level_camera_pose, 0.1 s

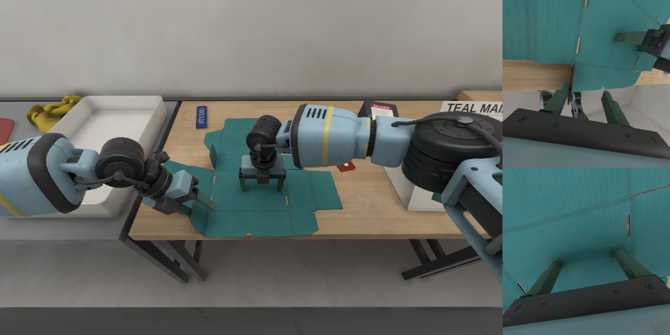R 31 503 343, 0 100 0, 100 0 0, 100. L -126 440 233, 50 86 0, 86 -50 1, 60. Base. Head 0 50. Camera 1318, 0 77 64, 100 0 0
R508626336500600500600500500100 L469610308550586500586450501060 B500500500 E500500

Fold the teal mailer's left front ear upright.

R508628336499600499600501500100 L473609309550586501586450501042
